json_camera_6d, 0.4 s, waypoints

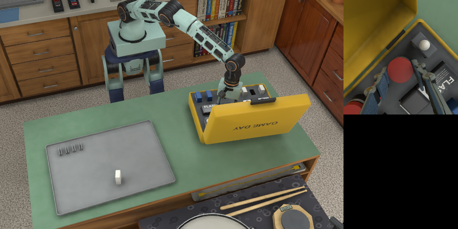R 240 8 1756, -7 78 62, -95 -25 21, 50. Base. Camera 2294, 2 -67 -74
{"arm": {"position": [0.240, 0.008, 1.756], "rotation": [-0.315, 0.570, -0.759, -0.946, -0.250, 0.206], "gripper": 0.050}, "base": [0.000, 0.000, 0.000]}

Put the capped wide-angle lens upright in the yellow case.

{"arm": {"position": [0.240, 0.016, 1.766], "rotation": [-0.315, 0.569, -0.759, -0.946, -0.249, 0.207], "gripper": 0.060}, "base": [0.000, 0.000, 0.000]}
